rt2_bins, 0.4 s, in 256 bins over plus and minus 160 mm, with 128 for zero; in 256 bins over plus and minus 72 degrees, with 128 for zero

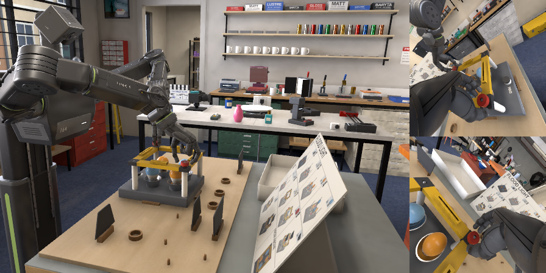R 591 -119 167, -1 -1 -100, 98 19 -1, 33, tips 12 17 104, 20 62 106, 5 62 106, -8 34 52, -18 33 47. L 426 54 166, 0 2 -100, -45 89 2, 33, tips 13 -17 104, 20 -63 105, 5 -63 105, -9 -34 52, -19 -34 47. Base. Camera 860 -964 476, -23 94 -26, 97 25 3

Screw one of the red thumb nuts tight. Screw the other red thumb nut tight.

0 128 128 128 128 128 205 149 128 128 128 128 128 128 128 128 128 128 128 130 129 127 129 129 127 128 128 128 202 149 128 128 128 128 128 128 128 128 128 128 129 129 129 129 130 128 128 128
